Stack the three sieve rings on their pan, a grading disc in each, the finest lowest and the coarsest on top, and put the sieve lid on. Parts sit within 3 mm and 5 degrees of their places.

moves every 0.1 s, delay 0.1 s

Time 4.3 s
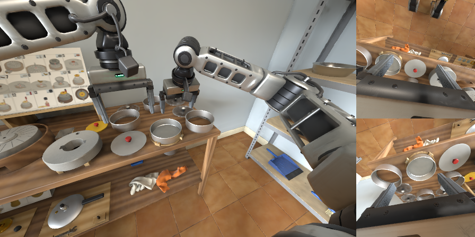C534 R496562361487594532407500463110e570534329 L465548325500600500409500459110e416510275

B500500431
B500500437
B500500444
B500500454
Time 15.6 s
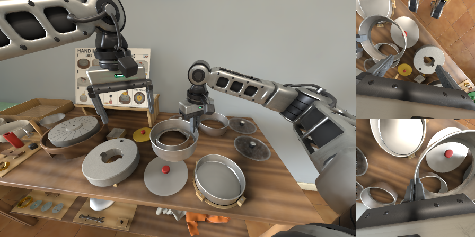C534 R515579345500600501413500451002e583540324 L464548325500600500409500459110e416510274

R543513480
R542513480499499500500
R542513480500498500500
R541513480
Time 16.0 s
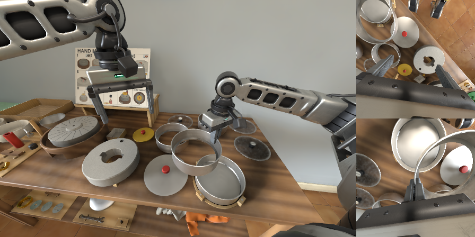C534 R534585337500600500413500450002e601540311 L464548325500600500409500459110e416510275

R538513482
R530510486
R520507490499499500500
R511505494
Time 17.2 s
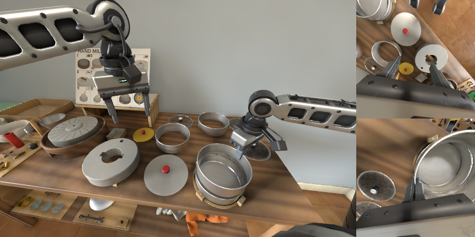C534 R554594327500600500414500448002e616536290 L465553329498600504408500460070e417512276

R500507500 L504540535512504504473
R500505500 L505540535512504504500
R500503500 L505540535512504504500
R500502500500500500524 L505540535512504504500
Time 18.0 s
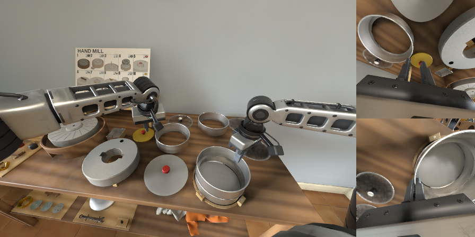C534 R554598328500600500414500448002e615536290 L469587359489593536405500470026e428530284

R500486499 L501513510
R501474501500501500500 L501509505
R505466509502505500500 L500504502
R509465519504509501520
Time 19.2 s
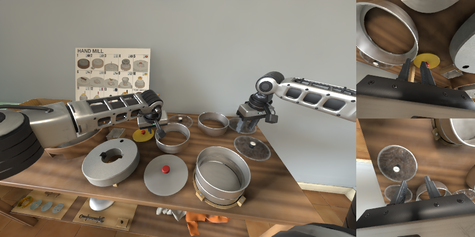C534 R571587360500599515402503481046e614536294 L469594364488590542404500472026e432534285

R525510545507512500500
R525510545507512500500e489505518
R525510546506512500500e486504520
R525510546506512500500
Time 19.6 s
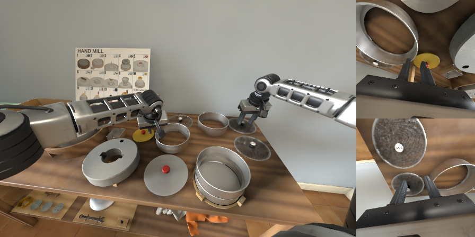C534 R582592380502597523400502500046e609539301 L469594364488590542404500472026e432534285

R524511545507512500500
R523512541506511500500
R517513531505509500500
R510513520504506500500
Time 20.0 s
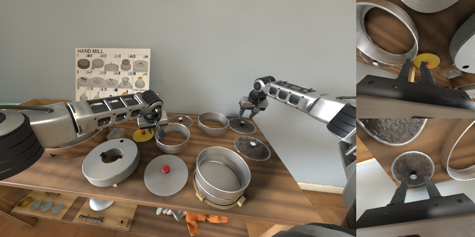C534 R592596399506595530402501518046e600543311 L469594364488590542404500472026e432534285

R506511510
R503509504501501499500
R500505501
hold
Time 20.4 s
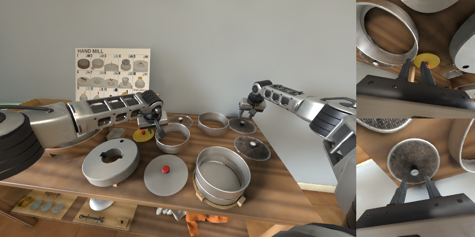C534 R595601405508594533403500524046e596545315 L469594364488590542404500472026e432534285

hold
hold
R500513501
R500525501
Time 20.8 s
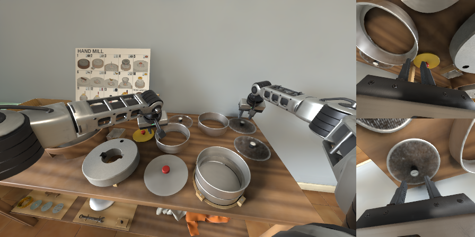C534 R595602405508594533403500524046e596545315 L469594364488590542404500472026e432534285

R500526501
R499518500
R500510500
R500505500500500501460
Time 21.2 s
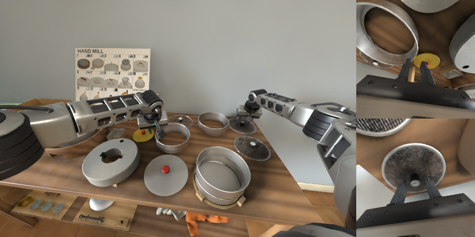C534 R595612405509594533403500524046e594549316 L469594364488590542404500472026e432534285

R500502500500500501460
R500501500500500500463
R500501500
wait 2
R500498500
R500487500500502499500
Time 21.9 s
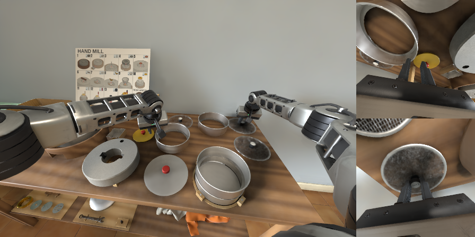C534 R595613405508594533403499524023e594549316 L469594364488590542404500472026e432534285

R500473500500504500500
R500459500500507500500
R499452497500510500500
R491456487500511500500
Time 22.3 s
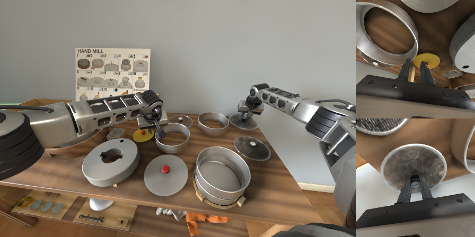C534 R595602405510594532405500530023e595546315 L469594364488590542404500472026e432534285

R484466476500511500500e517487486
R477481466500511500500e520490481
R472493460500511500500e518494482
R470499458499511500500
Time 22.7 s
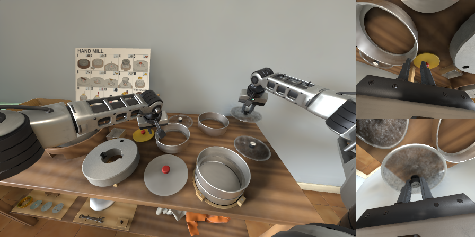C534 R589587395516594531411500545023e602540310 L469594364488590542404500472026e432534285

R470501457499511501500
R470501457499511501500
R469500457499511501500
R469501457499511500500
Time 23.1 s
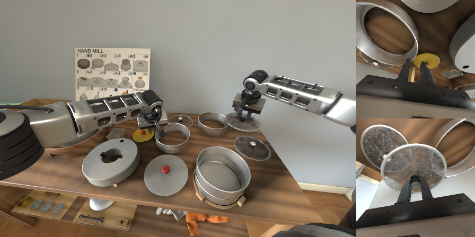C534 R576586377521594528420500560023e607539303 L469594364488590542404500472026e432534285

R470501456499511500500
R470501456499511501500
R469500457499511501500
R469500457499511500500
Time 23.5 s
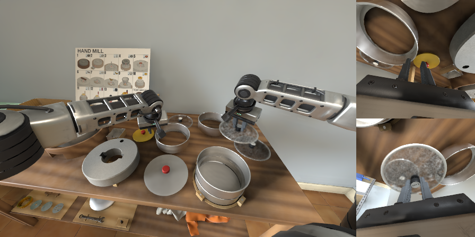C534 R563586358525594524431500572023e608539302 L469594364488590542404500472026e432534285

R469501456499511500500
R469501456499511500500e487501517
R469501457499511501500
R469500458499511501500
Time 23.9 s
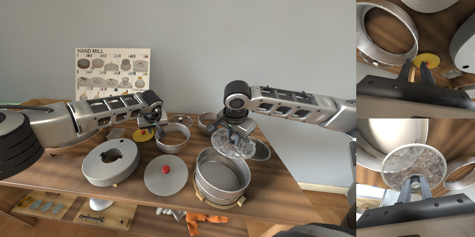C534 R550585339529594520444499583023e604540308 L469594364488590542404500472026e432534285

R471501459499511500500e473501525
R477501467499508500500e477495520
R484501477499506500500e483494514
R490503485e489495509
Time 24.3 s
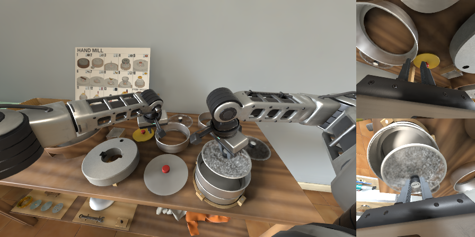C534 R539585322531594516457499590023e594540317 L469594364488590542404500472026e432534285

R494504492e494497505
R497502496e497496503
Re498498500
hold
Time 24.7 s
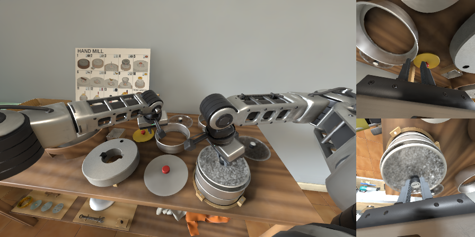C534 R536586318531594514460500591023e590537320 L469594364488590542404500472026e432534285

hold
R501505500
R501510500e503499499
R501515499e503499499
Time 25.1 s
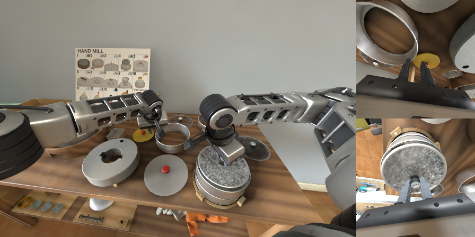C534 R536587318531594514460500591023e590538320 L469594364488590542404500472026e432534285

R500518500e501501500
R500520500
R500520500 L500503500
R500516500 L500514500
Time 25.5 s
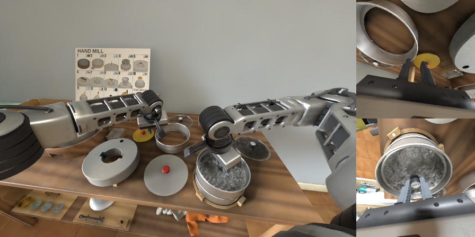C534 R536595318532594514460500591023e590539320 L469594364488590542404500472026e432534285

R500512500 L500527500
R500507500 L500528501
R500504500500501500523 L500521500
L500512500
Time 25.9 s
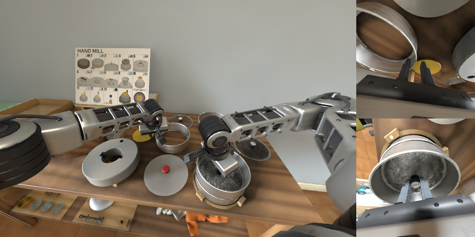C534 R536600318531594514460500591023e590541319 L469603364488590542404500472026e433539285

R500501500 L500506500500500500474
R500499500 L500502500
R500496500
R500486500
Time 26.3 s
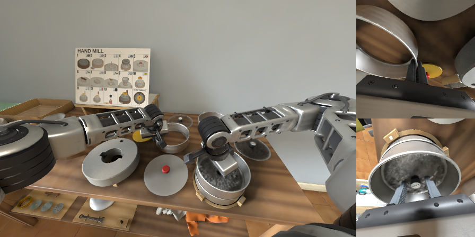C534 R536601318532594514460500592046e590542320 L469606364488590542404500472003e433541285

R500473500499499501500
R502462502498495501500
R507459506498491502500 L500498500
R518473515496487503500 L500487500500502500500
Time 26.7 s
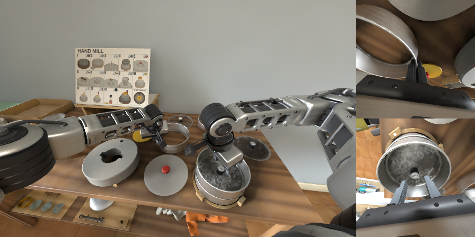C534 R537590318530594514457501590046e592538319 L469606364488590542404500472003e433541285

R530492524495485504500 L501474501500504500500
R535505528495484504500 L505461500500507500500
R535512528495483504500 L511454496500510500500
R535514528495483504500 L517457487500512500500
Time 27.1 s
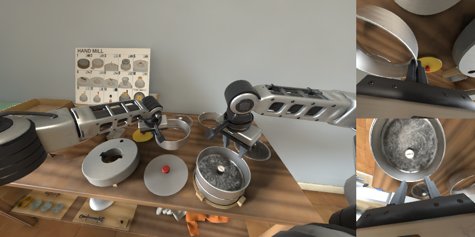C534 R547584327521597513439503579046e606536305 L470596364490590542402500478003e431535285

R536515528495483504500 L525464479500513500500
R536514527496483504500 L532475473500513500500
R535514527496483504500 L536485469500513499500
R535514528495483504500 L538492467500513499500
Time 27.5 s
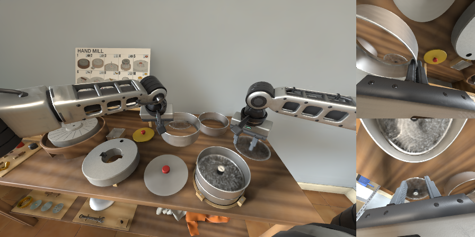C534 R563590340512599509421504561046e615536292 L481581356498590544400499497003e428526283

R535514528495483504500 L539495467500513500500
R535514527496483504500 L540496467500513500500
R533514525496483504500 L540497467500513499500
R526512520496486503500 L538499468499512499500
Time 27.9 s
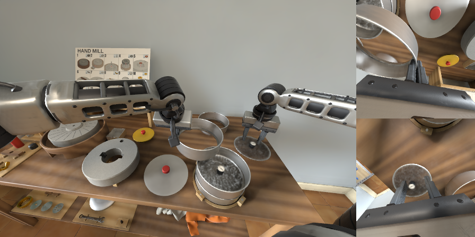C534 R578597352504600504408502539046e616536290 L498578341507590544401499517003e431523283

R518509515498491502500 L535500471499511500500
R510507509499495501500 L528502477500509500500
R505506504 L518504485500506499500
L509505492500503499500
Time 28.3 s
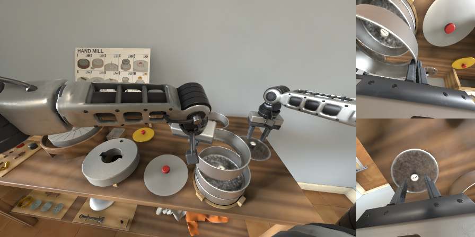C534 R587601359500600500403500525046e614537293 L513578329514590542406499533003e437522285

L504506496
R500500500 L502504498499501500500
hold
L500499500500500499500
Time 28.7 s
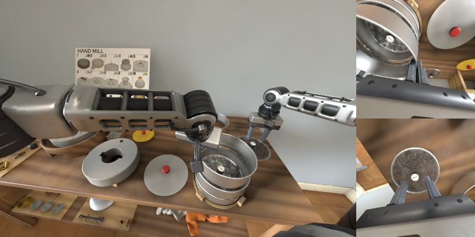C534 R588602359500600500403500524046e614537293 L516580327515590541407499536003e438523285

hold
hold
R500513500 L501504500
R501525500 L502509500
